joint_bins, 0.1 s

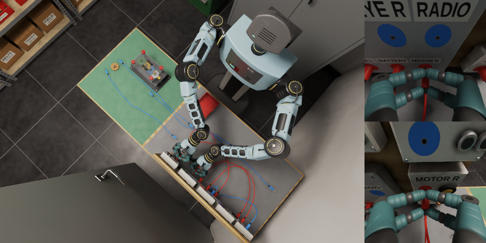R joints 99 -9 -125 65 51 -56 -167, 658 68 1005, 82 -1 -57, -1 -100 0, 0, tips 19 -6 109, 19 7 109, -19 11 109, -19 -10 109. L joints 96 32 -134 89 21 -40 -159, 658 195 915, 79 0 -61, 0 -100 0, 0, tips 19 6 108, 19 -7 108, -19 -10 109, -19 11 109. Torso joints 750. Base. Camera 626 69 2213, -11 -10 -99, -68 73 0

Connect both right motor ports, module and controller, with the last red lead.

127 128 128 126 128 129 127 0 128 128 128 128 128 128 128 128 128 128 128 128 128 127 128 126 129 129 128 0 128 128 128 128 128 128 128 128 128 128 128 128 128 128 128 128
